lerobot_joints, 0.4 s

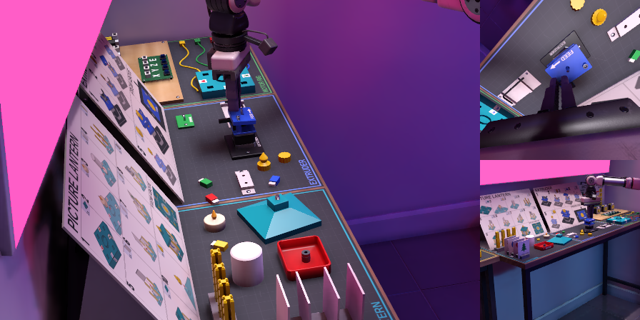R joints 48 88 -85 103 89 -95 -113, 744 27 88, 0 1 -100, 22 97 1, 7. Torso joints 585. Camera 615 1486 763, 8 -87 -48, -100 -5 -7
{"j1.pos": 48.4, "j2.pos": 88.0, "j3.pos": -84.6, "j4.pos": 102.8, "j5.pos": 89.4, "j6.pos": -95.1, "j7.pos": -112.8, "grip.pos": 6, "t1.pos": 585.3}

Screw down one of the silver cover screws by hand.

{"j1.pos": 48.5, "j2.pos": 87.5, "j3.pos": -84.3, "j4.pos": 102.8, "j5.pos": 88.6, "j6.pos": -95.6, "j7.pos": -55.7, "grip.pos": 0, "t1.pos": 586.4}
